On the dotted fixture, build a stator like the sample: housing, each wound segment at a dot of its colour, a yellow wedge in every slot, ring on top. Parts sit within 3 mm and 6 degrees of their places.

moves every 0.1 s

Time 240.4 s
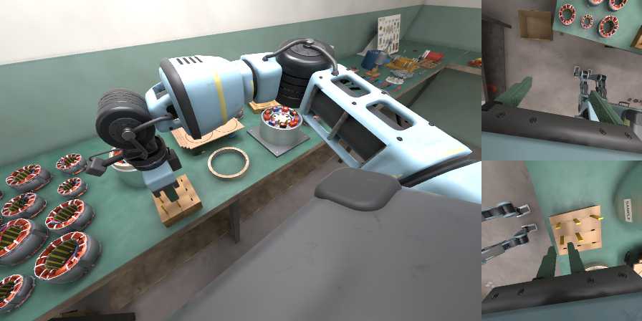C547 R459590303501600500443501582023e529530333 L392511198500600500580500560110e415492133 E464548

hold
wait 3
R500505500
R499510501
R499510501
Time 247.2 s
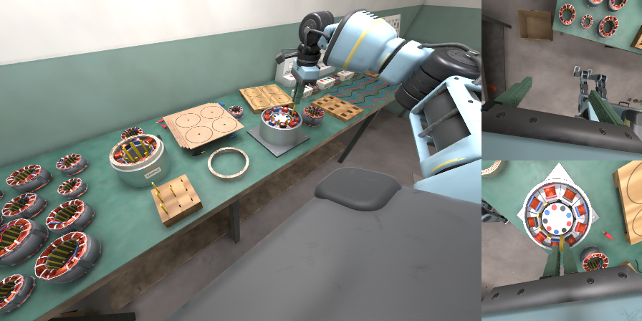C547 R554577393500600500491500600008e598534331 L392512198500600500580500560110e415492133 E464548

R500507500
R500515500
R500520500
R500521500
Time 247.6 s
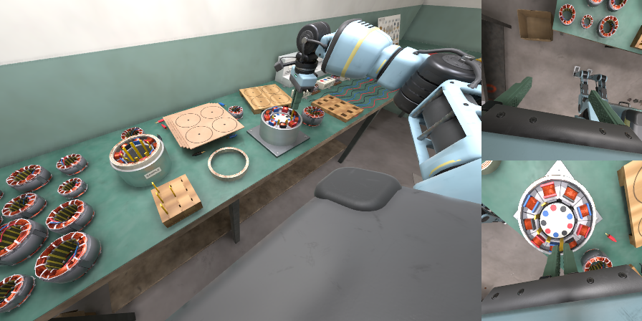C547 R553584393500600500491500600008e598536331 L392512198500600500580500560110e415492133 E464548

R500517500
R500513500
R500509500
R500508500499499500509
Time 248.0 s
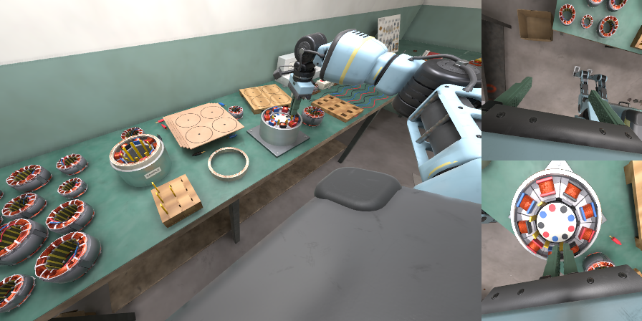C547 R554589393500600500491500600008e599538331 L392512198500600500580500560110e415492133 E464548

R500504500
R500501500500500500500
hold
hold
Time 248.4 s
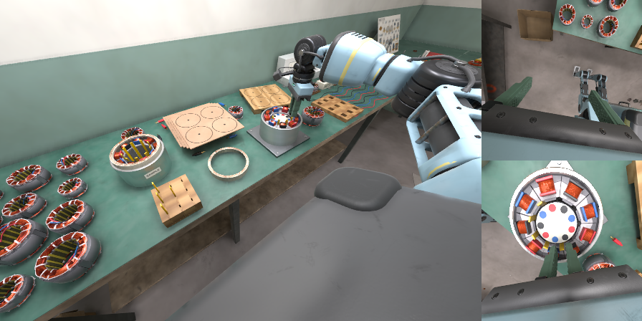C547 R554590393500600500490500600017e599538331 L392512198500600500580500560110e415492133 E464548

hold
hold
hold
R500491500
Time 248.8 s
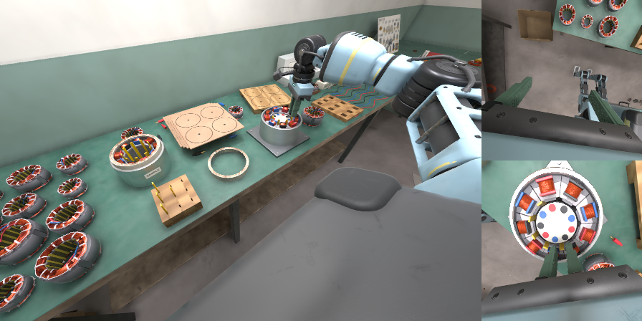C547 R554590393500600500490500600017e599538331 L392512198500600500580500560110e415492133 E464548

R498482499500500500506
R491475493500499500500
R482474484500497500500e498490500
R468483474500495500500e498492500
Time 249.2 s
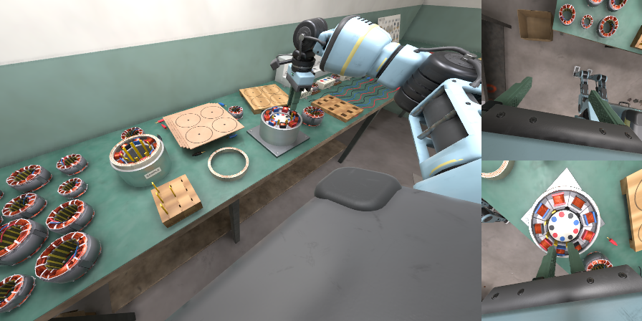C547 R550580390500600500488500599023e598535331 L392512198500600500580501560110e415492133 E464548

R457496465500494500500e494494502
R453502461499493500500
R452502461499493500500
R452503461500493500500
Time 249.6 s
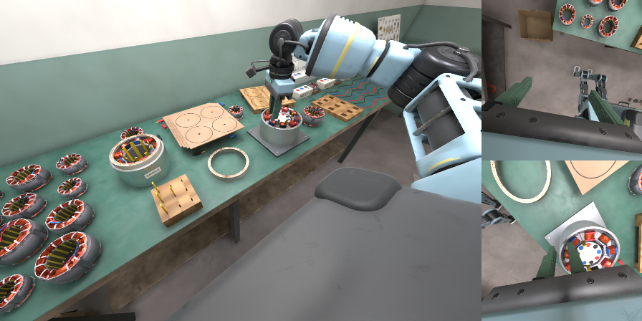C547 R527579372501600500477500597023e594533333 L392511198500600500580500560110e415492133 E464548

R452503461500493501500
R452503461499493501500
R452503461499493500500e468493509
R452503462500493500500
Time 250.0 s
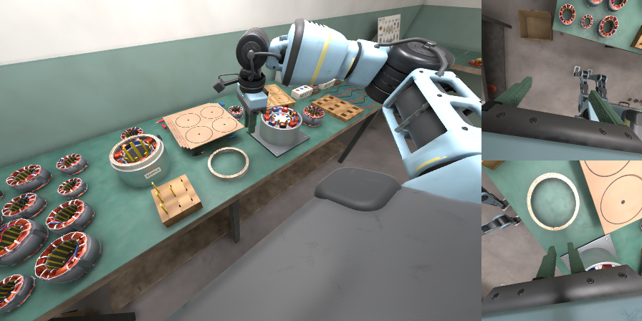C547 R506581354500600500467500594023e583532337 L392512198500600499580501560110e415493133 E464548

R452502462500494500500
R453503461499494500500
R453502461500493501500
R453503461500493501500e456496501
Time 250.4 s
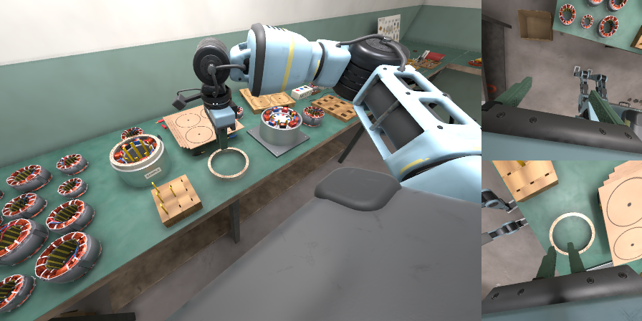C547 R486582337500600500457500590023e565531339 L392512198500600499580501560110e415492133 E464548

R453503461500493500500e452495498
R453502462500493500500e451497495
R453503462499493500500e449497491
R457503465499494500500
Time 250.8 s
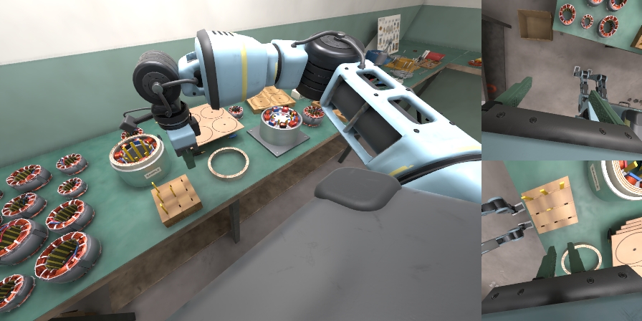C547 R465583321501600500448501585023e543529337 L392512198500600499580501560110e415492133 E464548

R463503470500495501500
R472506477500496501500
R481509484500497501500
R490513492
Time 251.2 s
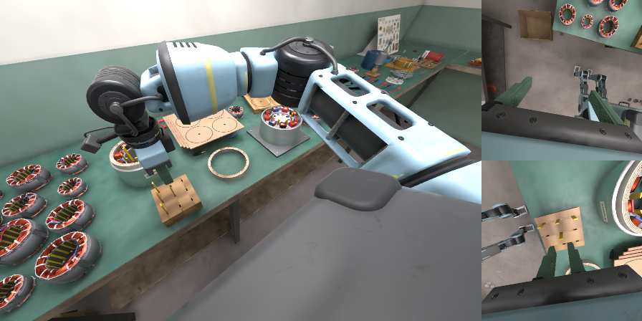C547 R454586311500600500444500583023e529530333 L392512198500600500580501560110e415492133 E464548

R496515497500499500500
R499511500
R500506500
hold
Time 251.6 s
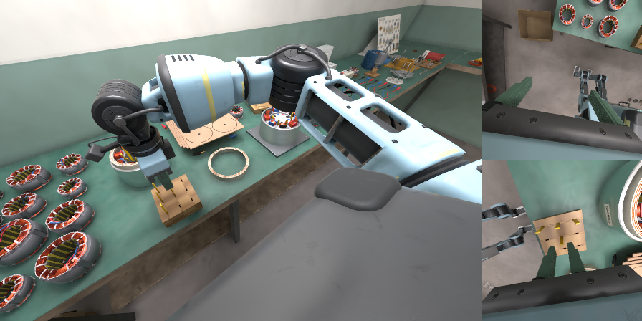C547 R454590311500600500443500582023e527532332 L392512198500600500580500560110e415492133 E464548

hold
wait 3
R500505500
R500510500
R500511500
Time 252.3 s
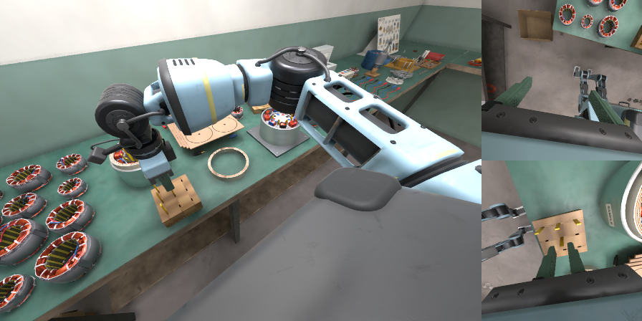C547 R454593311500600500443500582023e527534333 L392512198500600500580500560110e415492133 E464548

R500508500
R500507500
R500506500500500500484
R500504500
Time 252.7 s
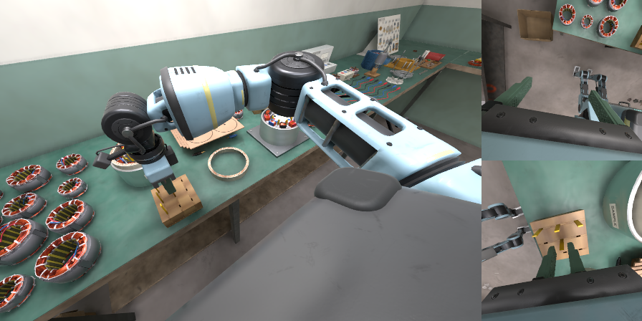C547 R454596311500600500443500582022e527535333 L392512198500600500580500560110e415492133 E464548

hold
hold
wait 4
R500498500
R500491500
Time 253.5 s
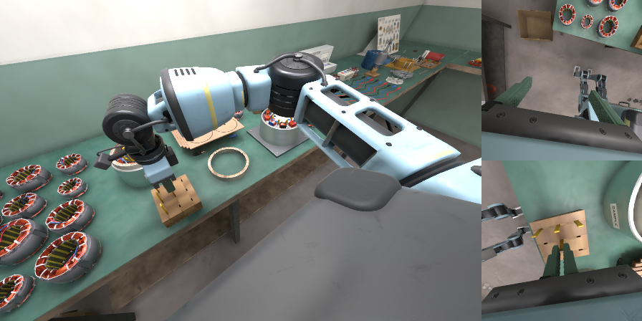C547 R454596311500600500443500582008e527535333 L392512198500600500580500560110e415492133 E464548

R500481500
R500472500
R500463501
R500453501e500473495
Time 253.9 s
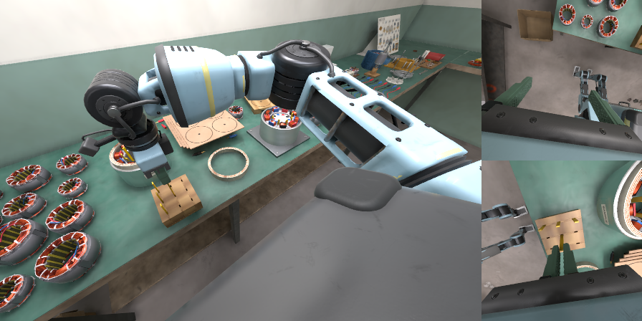C547 R454584311500600500443500582008e527530332 L392512198500600500580500560110e415492133 E464548

R503448502
R517458515500499500500
R533475530500498500500
R542489539500498500500
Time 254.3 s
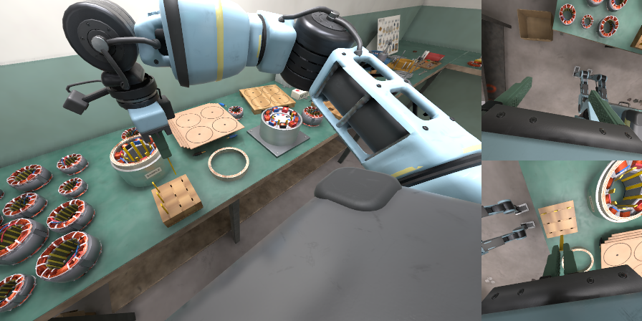C547 R461567318500600500442500581008e536521334 L392512198500600500580500560110e415493133 E464548

R545497541500498500500
R545500541500497500500
R545500541500497499500e545504506
R546501542500498499500e545504503
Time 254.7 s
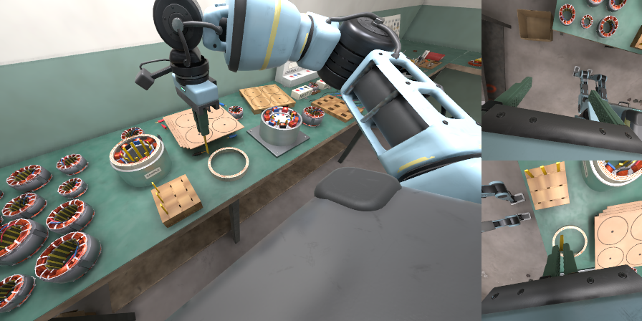C547 R481566336500600500439500579008e556524338 L392512198500600500580500560110e415493133 E464548

R546500542500498500500e542506501
R545500542500497500500e539507499
R545500541501497500500e535505497
R545500541501498499500
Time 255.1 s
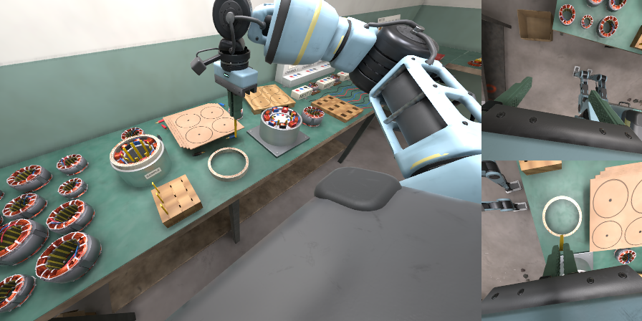C547 R501566354499600500436500577008e574527338 L392512198500600500580500560110e415493133 E464548

R545500541500498499500
R545500542500497500500
R546501542501497500500
R546500541
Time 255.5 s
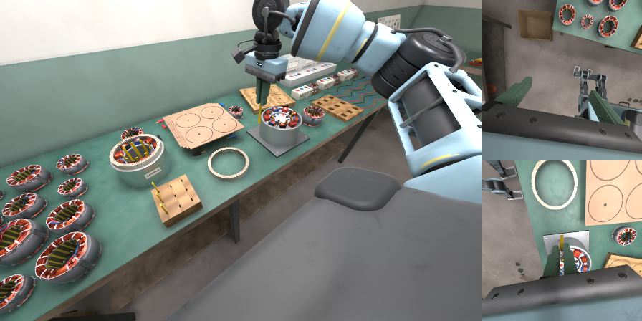C547 R521566373500600500433500574008e585530336 L392512198500600500580500560110e415493133 E464548

R545500541500498499500
R544500541500497500500e508500497
R543500539501497500500e504498499
R537501534501498499500e499499500
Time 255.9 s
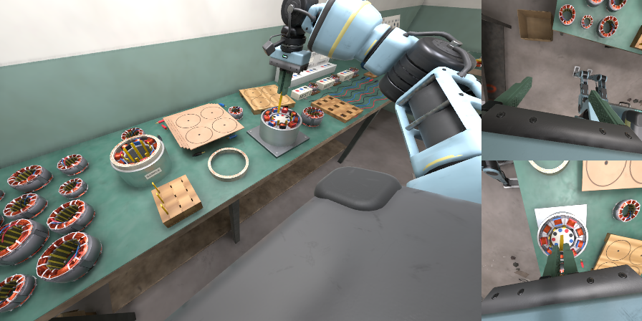C547 R540567391499600499430500572008e589531335 L392512198500600500580500560110e415493133 E464548

R529503526501498499500e497499501
R519505518
R511508512
R505512506
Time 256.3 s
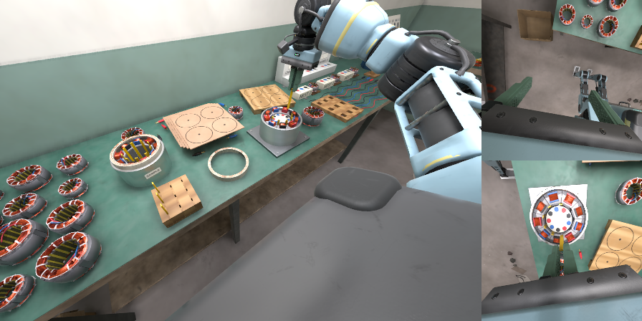C547 R550568399500600500429500570008e588531335 L392512198500600500580500560110e415493133 E464548

R502514502
R500511500
R499506500
hold
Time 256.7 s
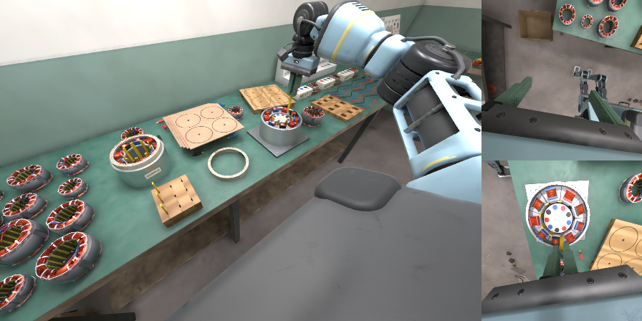C547 R550573400500600500429500570008e589533335 L392512198500600500580500560110e415493133 E464548

hold
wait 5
R500501500
R500504499499500501500
R500505499
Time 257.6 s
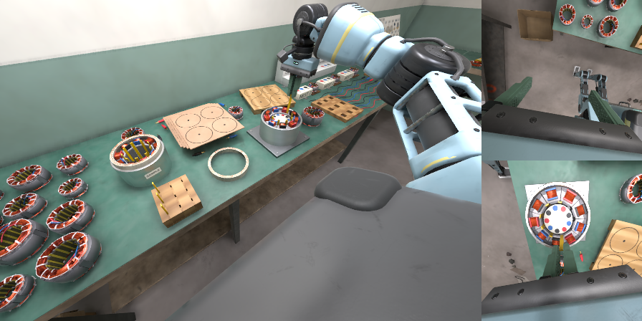C547 R550574400500600499429500570008e589533335 L392512198500600500580500560110e415493133 E464548

R500504500
R500503501
R501504501
R501505501
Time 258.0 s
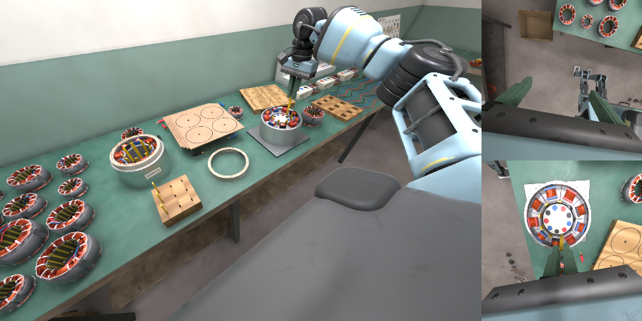C547 R550576400499600499429500570008e589534335 L392512198500600500580500560110e415493133 E464548

R500505500
R500504500
hold
R500501500
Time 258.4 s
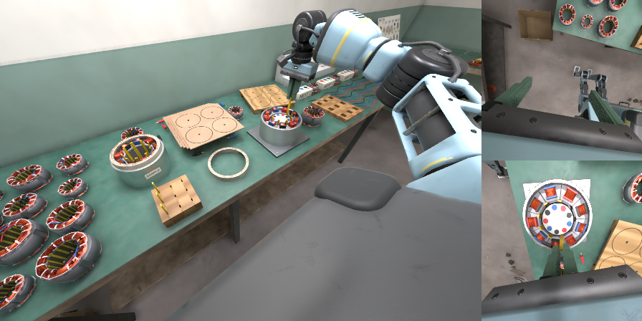C547 R550577400499600499429500570008e589534335 L392512198500600500580500560110e415493133 E464548

hold
hold
R500507500
R500515500
R500520500
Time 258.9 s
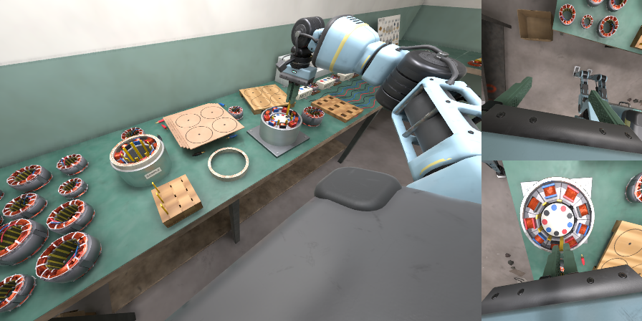C547 R550582400499600499429500570008e590536335 L392512198500600500580500560110e415493133 E464548

R500521499
R500517499
R500513500
R500509500
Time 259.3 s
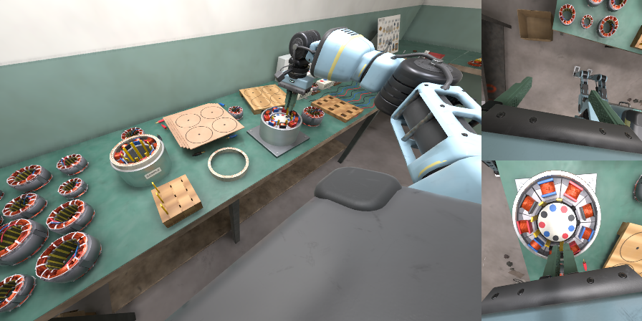C547 R550589400499600499429500570008e591538335 L392512198500600500580500560110e415493133 E464548

R500507500500499500509
R500504500
R500501500500500500500
R500500500
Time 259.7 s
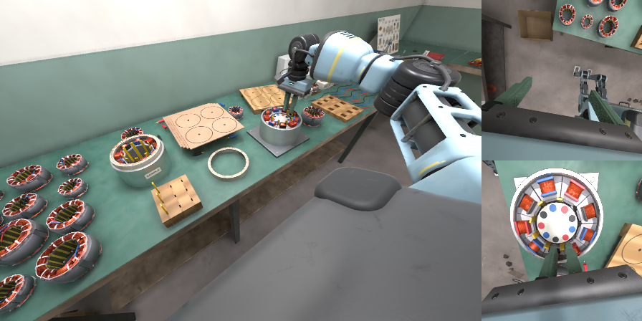C547 R550590400499600499428500570017e591539335 L392512198500600500580500560110e415493133 E464548

hold
hold
hold
hold
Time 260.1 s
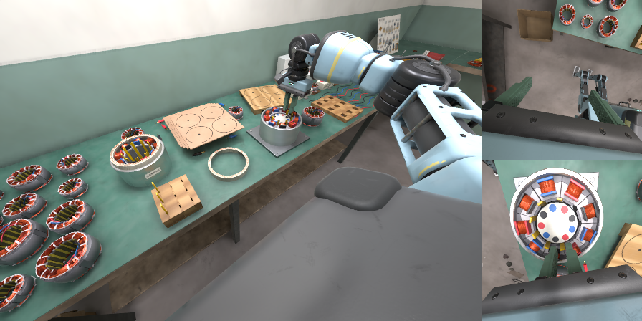C547 R550590400499600499429500570017e591539335 L392512198500600500580500560110e415493133 E464548

hold
hold
hold
R500491500
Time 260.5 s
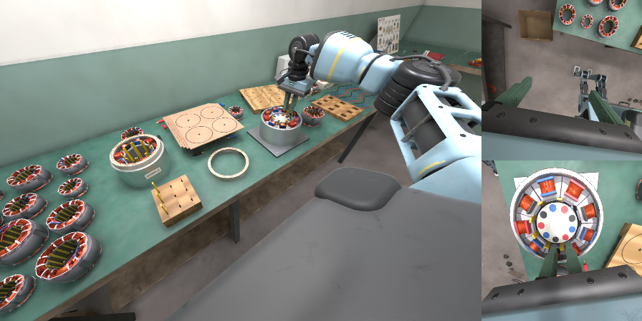C547 R551590400500600499429500570017e591539335 L392512198500600500580500560110e415493133 E464548

R499482499500500500506
R492475492
R483474483500501500500
R472483471500502500500
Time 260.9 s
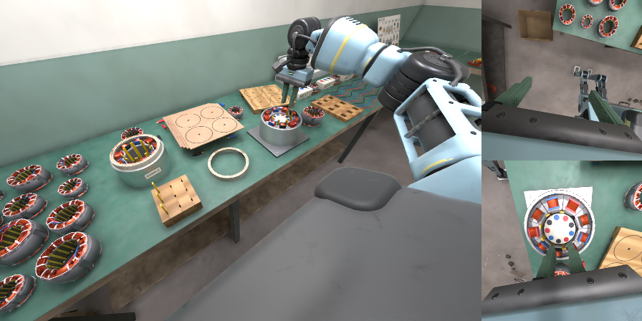C547 R545579395499600500429500571023e591536334 L392512198500600500580500560110e415493133 E464548

R462495461499502500500e504496499
R457501457499502500500e499498501
R457503457500503500500e495499503
R457504456e491499504
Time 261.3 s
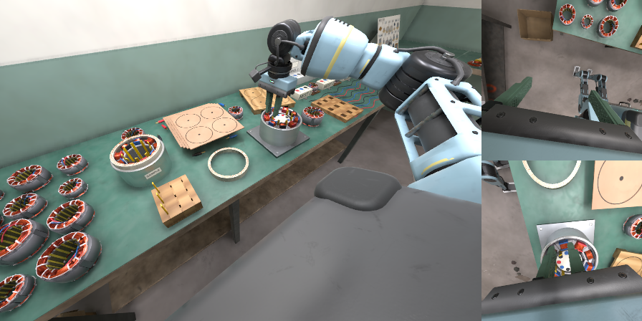C547 R527580376500600500432500573023e592536334 L392512198500600499580500560110e415493133 E464548

R457502455499502500500e486498506
R457503456499503500500e482498507
R457503456e478498508
R457503456500502500500e474497508
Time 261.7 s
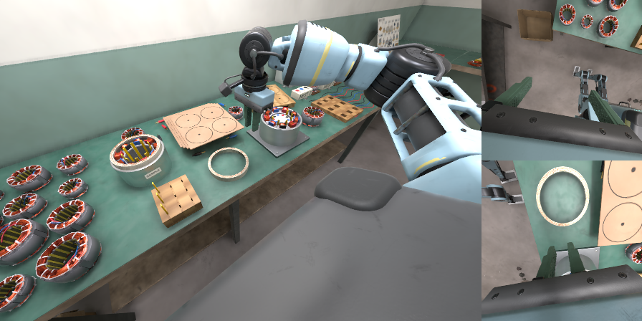C547 R508581356500600500434500575023e584534337 L392512198500600499580501560110e415493133 E464548

R458503456500503500500e470496508
R457503456499503500500e466496507
R457502457499502501500e462496505
R458502457500502500500e459496503
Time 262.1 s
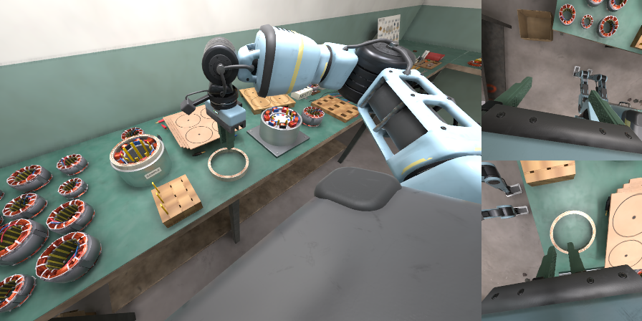C547 R490582337500600500437500578023e569532339 L392512198500600499580501560110e415493133 E464548

R458502456500502500500e456496502
R457503456499503500500e454497499
R458503457e452496495
R458503457500502500500e451496491
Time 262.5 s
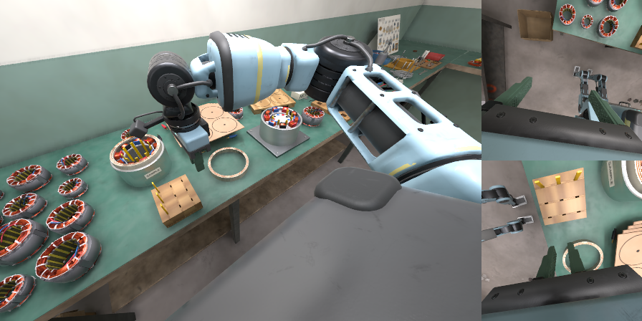C547 R471583318501600500440501580023e548531338 L392512198500600499580501560110e415493133 E464548

R459502457500502501500e451497488
R462503460500502501500
R467504466500502500500
R475506475500502500500
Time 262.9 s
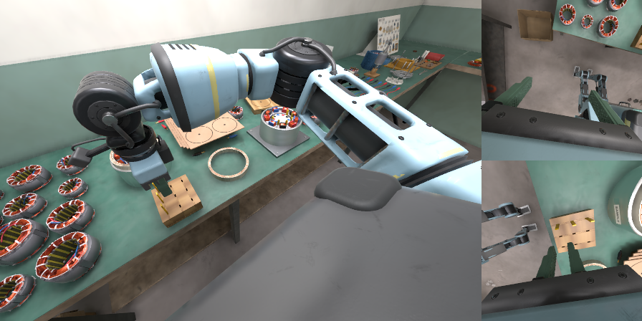C547 R455585301501600500443501582023e528530332 L392512198500600499580501560110e415493133 E464548

R483508482
R491512491
R497514497
R499511500
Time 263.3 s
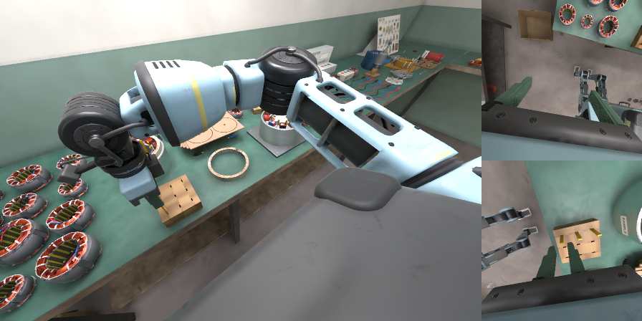C547 R452590298500600500443500582023e522533330 L392512198500600500580501560110e415493133 E464548

R500506500
hold
hold
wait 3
R500505500
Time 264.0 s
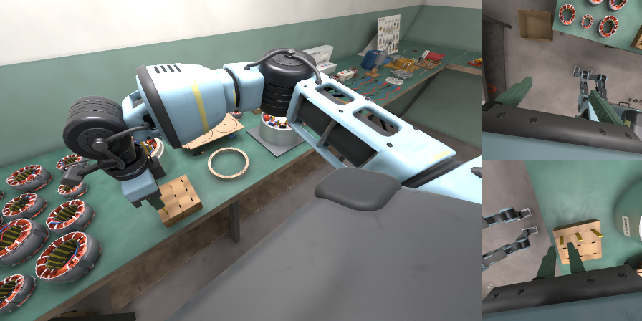C547 R452591298500600500443500582023e522533330 L392512198500600500580500560110e415493133 E464548

R500510500
R500511500
R500509500
R500508500
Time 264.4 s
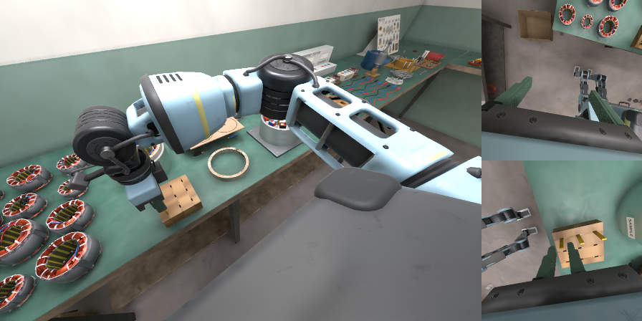C547 R452595298500600500443500582023e521536330 L392512198500600500580500560110e415493133 E464548

R500506500500500500484
R500503500
hold
hold
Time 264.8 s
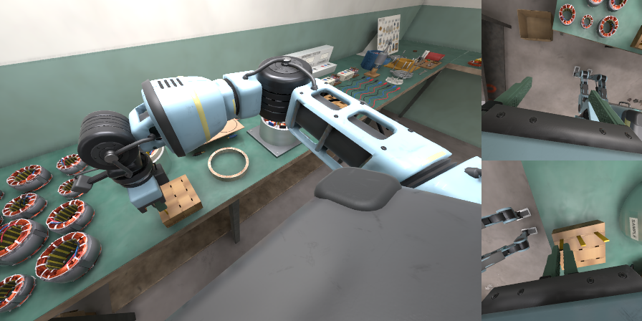C547 R452596298500600500443500582008e521537330 L392512198500600500580500560110e415493133 E464548

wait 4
R500499500
R500491500
R500482500
R500473500
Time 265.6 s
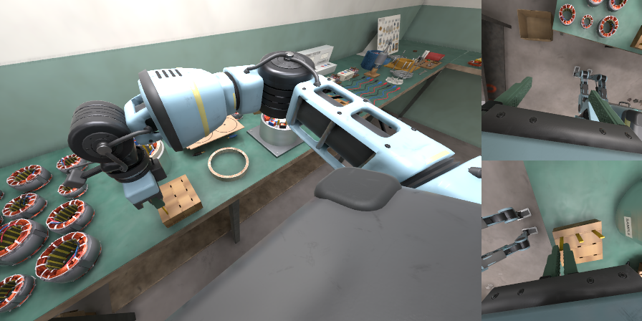C547 R452591298500600500443500582008e522535330 L392512198500600500580500560110e415493133 E464548

R500465500e501479498
R499455500e500473495
R502450502
R514457515500496500500
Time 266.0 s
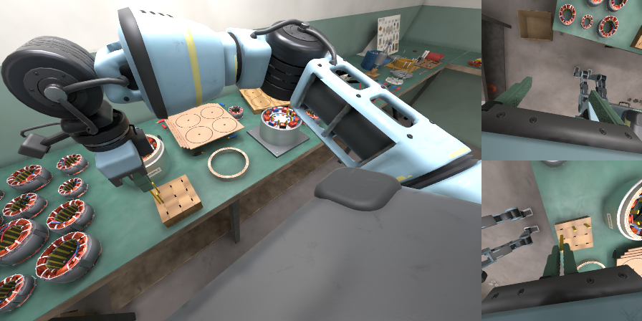C547 R453571299500600500442500582008e523524329 L392512198500600500580500560110e415493133 E464548

R527472531500492500500
R535486541500491500500
R539496544500490500500
R539500545500489500500
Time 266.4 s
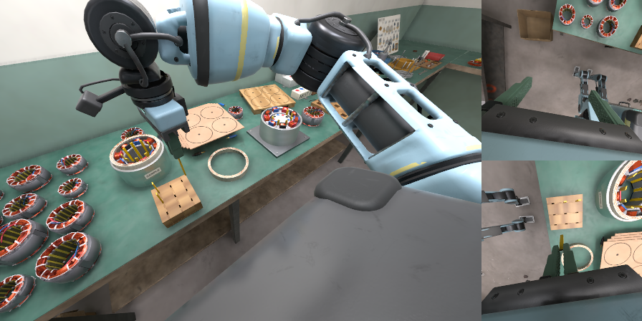C547 R468566317500600500431500572008e539523335 L392512198500600500580500560110e415493133 E464548

R539500545500489500500
R540501545500489499500e544505507
R540501545500489499500
R539500545500489500500
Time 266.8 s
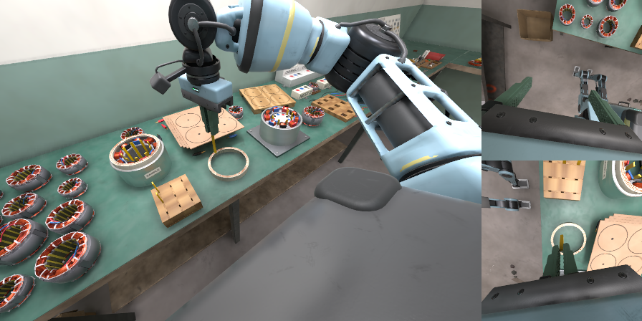C547 R486566336500600499420500560008e559526339 L392512198500600500580500560110e415492133 E464548

R539500546501489500500
R540500545501489500500
R540500545500489500500e531505497
R540500545500489499500e527503496
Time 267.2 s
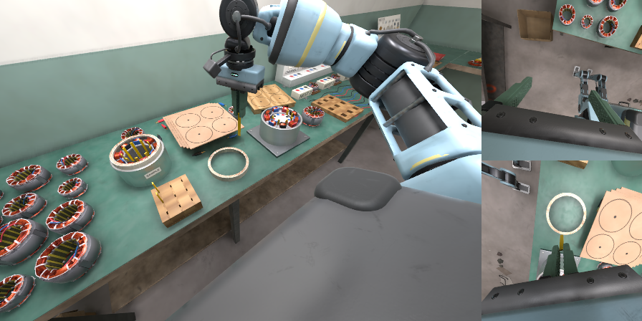C547 R503566356500600499411500546008e574530338 L392512198500600500580500560110e415493133 E464548

R539500545501489499500e522503496
R539500545501489500500e519502496
R540500545501489500500
R540500545501489500500
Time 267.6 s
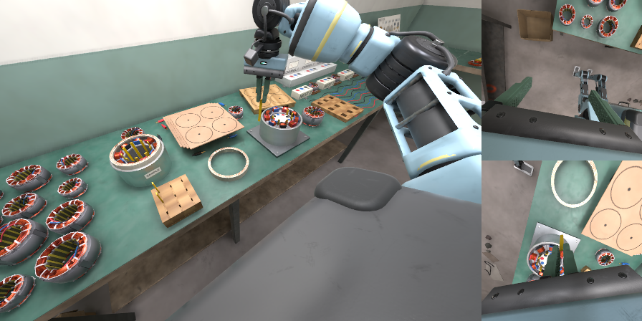C547 R521566376500600500405500530008e583531337 L392512198500600500580500560110e415492133 E464548

R539501545500488499500
R538500544500489499500
R537500542501490500500
R531501536501491500500
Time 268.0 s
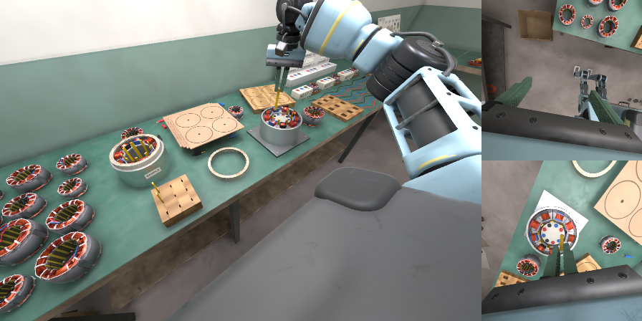C547 R538566395500600499401500515008e583531336 L392512198500600500580500560110e415492133 E464548

R524503528501493500500
R515506519501495499500
R509509512501497499500
R504512506
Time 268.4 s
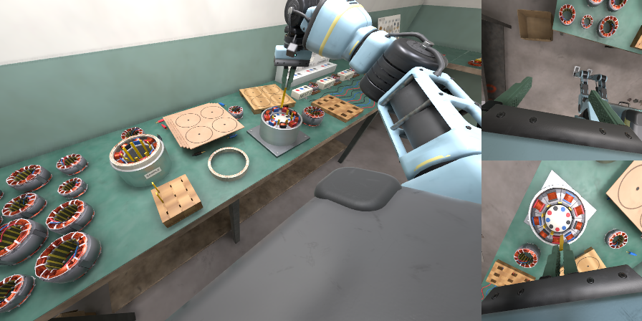C547 R544569403500600500400500509008e580532337 L392512198500600500580500560110e415492133 E464548

R501513502500499500500
R499510500
R499505500
hold
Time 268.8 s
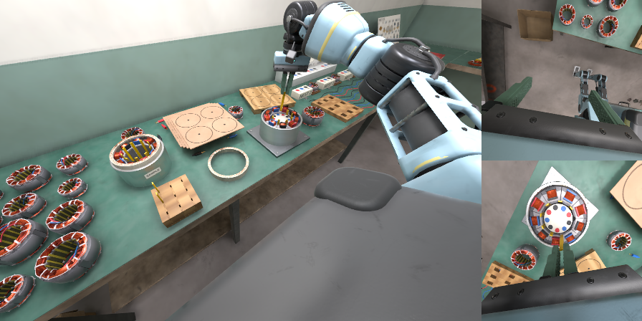C547 R544573403500600500400500508008e581534337 L392512198500600500580500560110e415492133 E464548

hold
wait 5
R500502499
R500504499
R500505499
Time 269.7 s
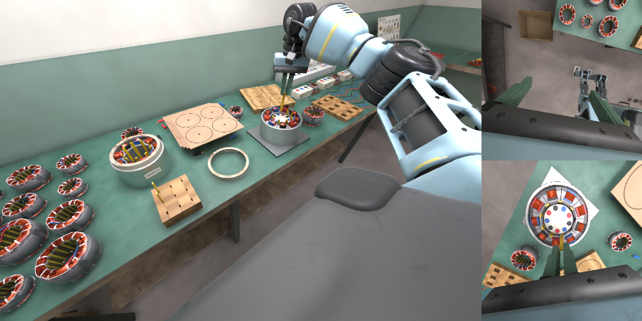C547 R544574402500600500400500508008e581534337 L392512198500600500580500560110e415492133 E464548

R500503500
R500503501
R500504502
R500505501
